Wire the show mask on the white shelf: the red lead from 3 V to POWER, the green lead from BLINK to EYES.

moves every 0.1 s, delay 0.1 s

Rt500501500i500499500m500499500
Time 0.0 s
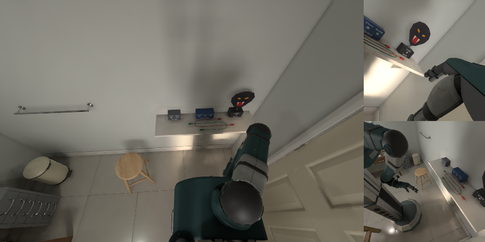C554 R581731322524588541551453572096t515488623i521606624m504606625e591635330

R497500502498498500500t500512501i500488501m500488500
R492500506496495500500t500512501i500486501
R486499510494491500500t500514501i500487500m500488500
R480499514493489500500t500512500i500488500m500488500
R476500517493486500500t500512500i500488500m500488500
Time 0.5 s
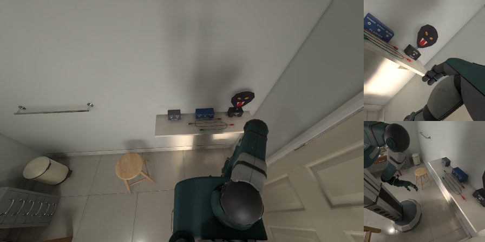C554 R578731324521590538546457578077t515501624i521591625m504594625e587632333

R472500519493485500500t500512500i500488500m500488500
R469499521494484500500t500511500i500488500m500488500
R467499522494483499500t500510500i500495500m500488500
R467500522493483499500t500508500i500495500m500495500
R467501522493484499500t500503500i500497500m500496500
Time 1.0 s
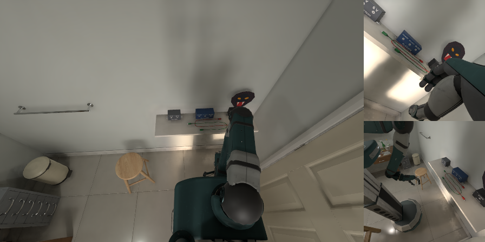C554 R561731335512595530518468593038t515520625i521574625m504573625e568621342

R466502523494485499500t500499500i500499500m500499500
R466502522494485499500t501507498i500494499m500495499
R466502522494486498500t500501500i500499500m500499500
R466503522494486498500t500509498i500494499m500497499
R466504522494487498500t499498500i500502500m500501500
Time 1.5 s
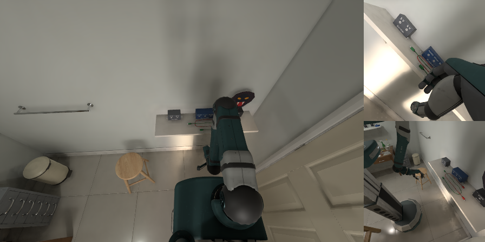C554 R545733346508597523493478597029t516525624i521568625m504569625e548608345

R466505522494488498500
R467505521495488497500t500496501
R467505521495488497500
R469504519494490497500
R473504517494491497500
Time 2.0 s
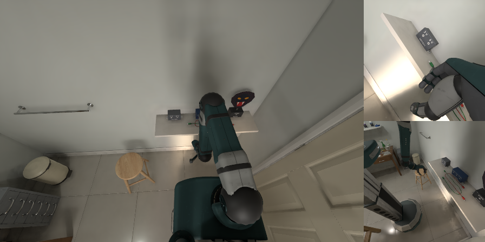C554 R526736358509599514468490594032t515523624i521570625m504570625e532600343

R478503514495492497500
R482502511495493497500
R488502506496496498500
hold
R499500500
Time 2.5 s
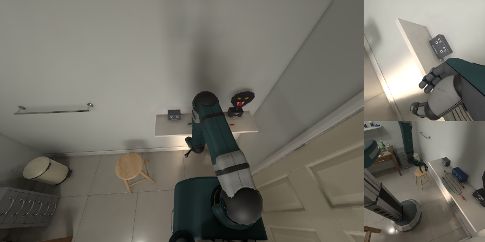C554 R517737364513599506457500590032t515523624i521570625m504570625e525597341

hold
hold
B503500496
B511500487
B522499473
R501501503 B532499460
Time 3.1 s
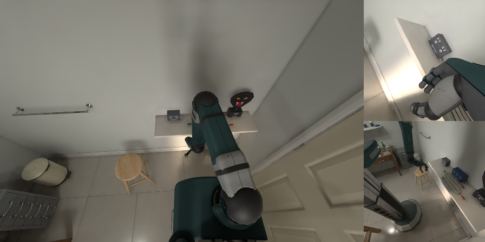C554 R517737364513599507457500590032t515523624i521570625m504570625e525597342

B542498450
R501500501 B550497440
B556497432
B559496428
B562496424
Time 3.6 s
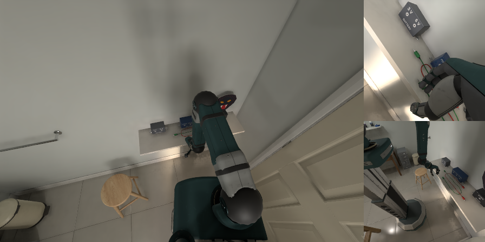C554 R518737364513599506457500591032t515523624i521570625m504570625e525597341

R501500500 B563496424
B561496427
R501500500 B557496430
B551497438
B544497448
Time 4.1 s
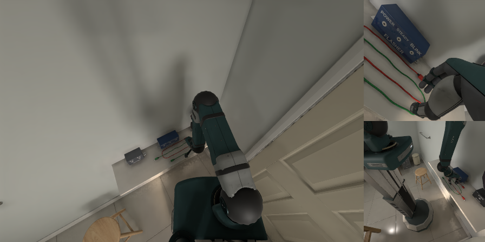C554 R518737363513599506458500591032t515523624i521570625m504570625e528597344

B535498458
R500499499 B525499471
B514499485
R499499498
R499499498
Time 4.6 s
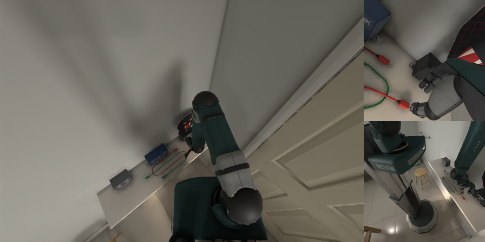C554 R517738363513599506457500590032t515523624i521570625m504570625e525597340

hold
hold
hold
hold
hold
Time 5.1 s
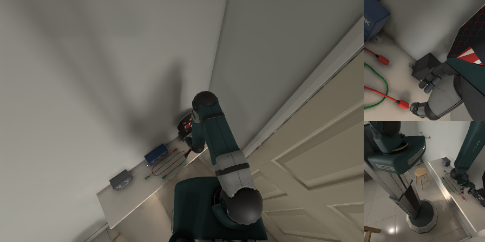C554 R517737363513599506457500590032t515523624i521570625m504570625e525597341

hold
hold
R501507501t500502500
R501516501t501510498i500495499m500498499
R502524501t500504500i500499500m500499500
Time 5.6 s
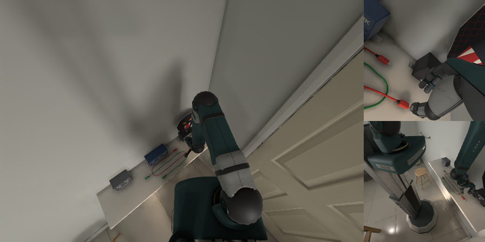C554 R517738364513599506457500590031t515524624i521570625m504570625e525598341

R503527502500501500500t501510498i500494499m500497499
R503526502t499495501i500501501m500500501
R502523502
R501518501
R501512500
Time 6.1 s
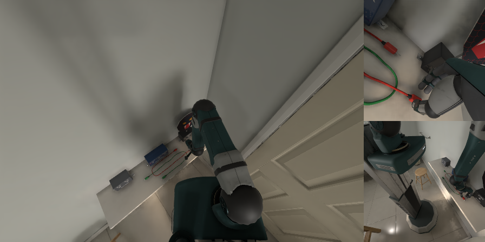C554 R518752365513599506458500591026t515527624i521568625m504569625e525611343

R501505500t500499500
hold
R501502500i500501500
hold
Rt500505500i500496500m500495500
hold
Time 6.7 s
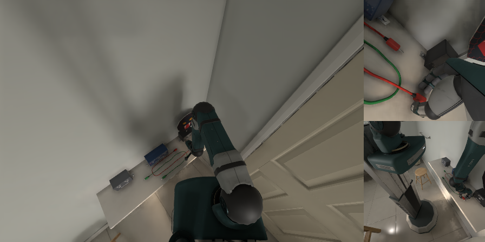C554 R519754365513599507458500591029t515525624i521568625m504569625e526614343

Rm500495500
Rt500504500i500495500m500495500
Rt500504500i500495500m500495500
Ri500494500m500495500
Rt500504500i500493499m500494499
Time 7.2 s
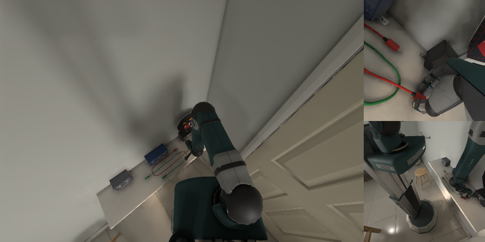C554 R518754366513599507459499591017t515531624i521566626m504561626e526614343

Rt500499500i500492499m500499499
Ri500493499
Ri500494500
Ri500494500
Ri500493499
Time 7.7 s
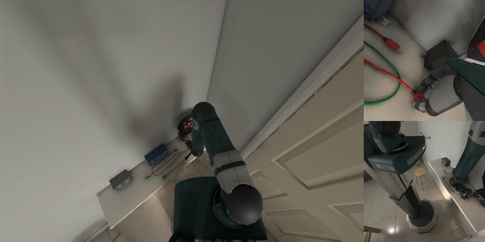C554 R518754366513599507459499591013t515531624i521559626m504559625e526614343

Rt500501500i500494499
Rt501508499i500494498m500498500
Rt501514496i499491496m500497499
Rt502517494i499489495m500496498
R501500498t502515495i499488495m500496498
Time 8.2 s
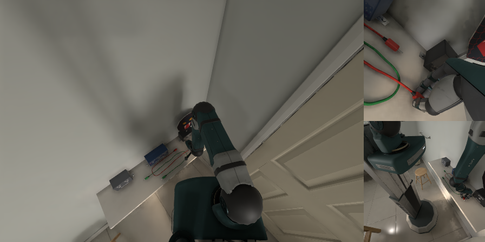C554 R518754366513599507459499591010t515532625i521556626m504559625e526614343

R500491498t502515495m500495498
R497480499499499499500t501512497i499488496
R488473495499494498500t501510497i500490497m500496499
R477471491498490497500
R470470489497487496500t501512496
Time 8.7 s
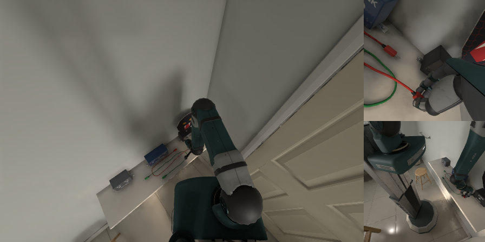C554 R517749365514599506457501590008t515533624i521555626m504558624e524606342

R466469488496486495500t502514496i499490496
R465469486496486496500t502516495i498489495m501496498
R464470485497485496500m501495498
R462475482498484496500t502516495
R461480478497484496500
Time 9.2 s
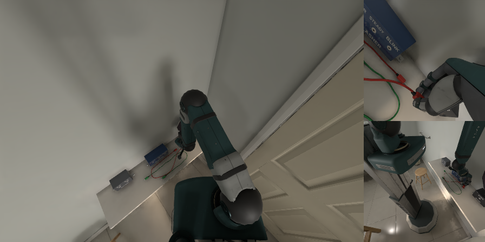C554 R500731357521598505434510575008t515533624i521555626m504558625e511588333

R460487474497483496500
R460494471498482496500
R461500469498482496500
R461503468498482496500
R461504467498482495500
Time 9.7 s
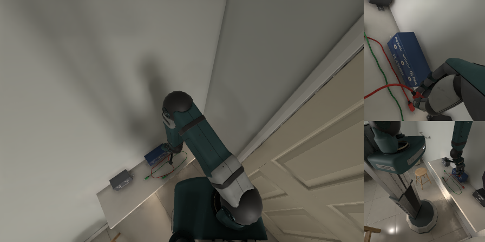C554 R482725346526596509417518552008t515533624i521555625m505557625e497581321

R462504466498483496500
R462504466498483496500
R462504466499482496500
R462504466499482496500
R462504466499483496500
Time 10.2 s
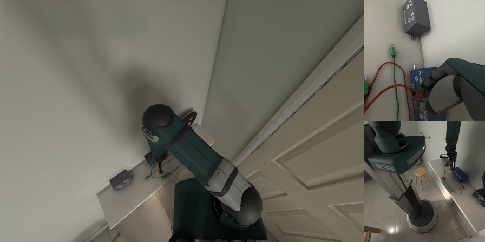C554 R460727328531594517406527519008t515533624i521555625m505557625e483582308

R462504466499483496500
R462503466499483496500
R463504466499484496500t502514496i500491497m500496498
R463504466500485496500t502516495i500490496
R464506466500485496500t502514496i499491497
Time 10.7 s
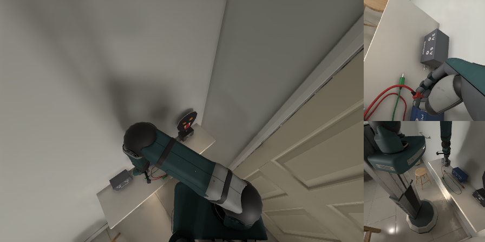C554 R441729311532591526407536489008t515533624i521555626m505557625e473586294

R465509466500485496500t502515495i499489496
R465513467500485496500t502514496i499490496
R466516467500486496500t502512497i499491497
R467519468500487496500t502514496i499490496
R469521469500487496500t502516495
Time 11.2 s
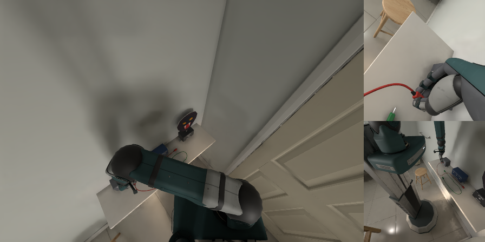C554 R422735294531588535417543464008t515533624i521555626m504558625e465596280

R472520472500488496500i499489496m500495498
R475518475501489497500
R480514480501490497500
R486510485500492497500
R492505491500495498500
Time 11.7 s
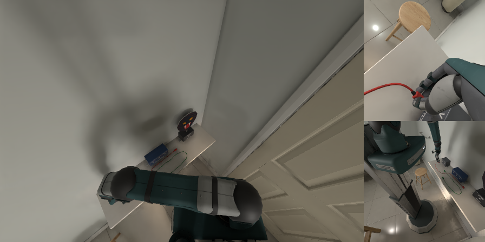C554 R407745281530586542431550448008t515533624i521555626m504557625e461613270

R497502496500498500500t502514496i499490496m500496498
R500500500t501511497i499492497m500497499
hold
hold
hold
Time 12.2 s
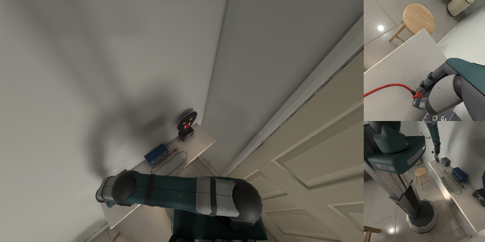C554 R405746279529585544434551445009t515533624i521555626m504558625e461617269

R498500505500502502500
R496501510500503504500
R495501513500504504500
R493501513500503503500
R493500510
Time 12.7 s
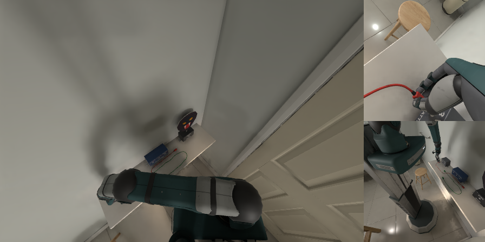C554 R404746281527586543431549447009t515533624i521555626m504558625e461617271

R495500507
R496500506
R496500506
hold
Rt501513496i500491497m500497498
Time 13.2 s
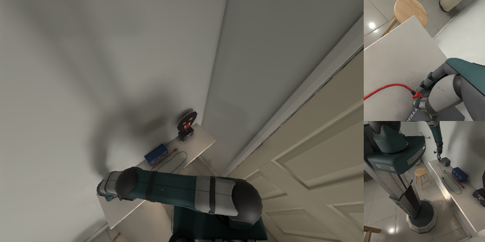C554 R401747286527586543429548449008t516533624i521556626m504557625e461620273

Rt500514495i500490496m500496498
Rt501516495i500489496
R499500502500500500500t501520493i499486495m500494498
R497500504500498498500t502531486i498479490m501491495
R495499507500497495500t503535483i497475488m501489495
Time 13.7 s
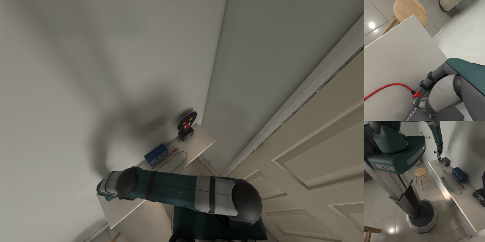C554 R400747286527586543429548449008t516533624i522556626m504557625e461620273

R494499508500497496500t503536482i497474487m501488494
R494499508500498498500t503535483i498474487
R493499508
R493499509500499500500
hold
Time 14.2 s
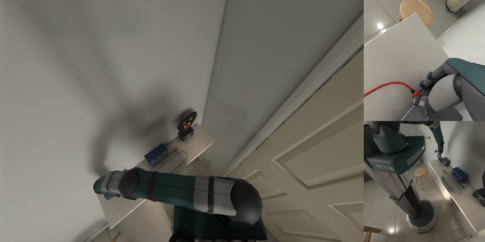C554 R398747289530584544434552446006t517534624i522556626m505556624e461625275

R495499507
hold
hold
R496499504500501502500
R498500503500502502500
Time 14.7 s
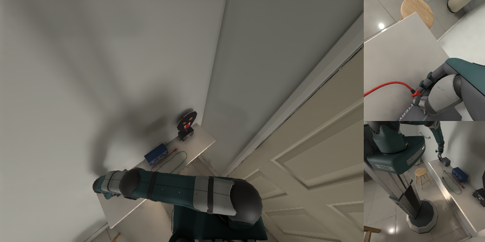C554 R398747289531584544435553445006t517534624i522556626m505556624e461626275

R500500502500502502500
R500500501500502502500
R500500501
hold
Rt504535483m500489495
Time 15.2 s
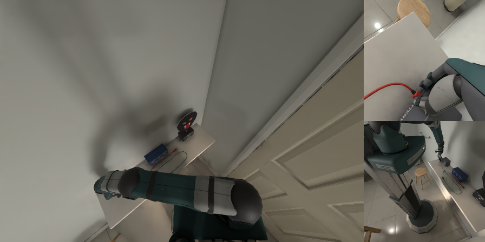C554 R399747288530585544432551447006t516534624i521555626m505557624e462624274

hold
Rt503527489i498480491m500491496
Rt501510497i499493497m500497498
R499499500t500499500i499501500m500501500
R499498500t500497500i499503500m500503500
R499496499t500496500i500505500m500505500
R497488495500499501500t499488500i500516499m499512500
R497481492t499491500i500514499m499515500
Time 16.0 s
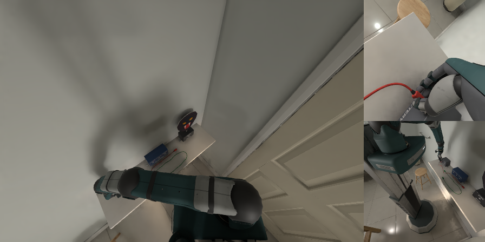C554 R399746288530585543432551447013t516531624i521559626m505560625e462623274

R510482495500502502500t499495500i500508499m498514500
R527486500499506503500i500501500m499503500
R538489505499508504500m500497500
R542490507499509504500
R542491507499509504500
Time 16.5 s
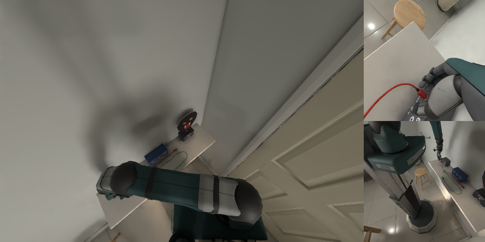C554 R407738287528587541426547451034t515523624i521571626m504573625e462606274

R542492507499509504500
R543492508499509504500
R543492509499510503500
R543492510499511503500
R542493512499511504500
